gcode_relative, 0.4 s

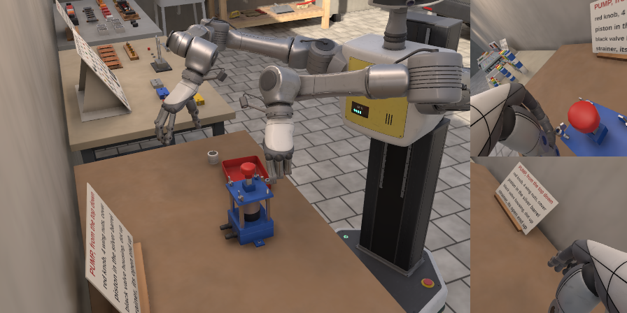R 648 -292 175, 0 0 -100, 100 0 0, 104, tips 9 -10 133, 25 112 135, 7 113 135, -11 113 131. L 638 64 169, 0 0 -100, -69 -72 0, 0, tips 18 -43 121, 20 -56 123, 7 -47 69, -11 -45 62. Camera 1304 718 785, -55 -66 -51, -75 66 -5

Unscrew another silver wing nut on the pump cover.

T1 G91 G1 X-0.3 Y-0.2 Z0.1
T1 M100 (middle) 0.0 -3.5 0.0
T1 M100 (ring) 0.0 -1.0 0.0
T2 G91 G1 X0.4 Y-0.2 Z1.6 A0.0 B0.0 C0.0 S0.2
T2 M100 (ring) 0.0 -0.8 -0.9
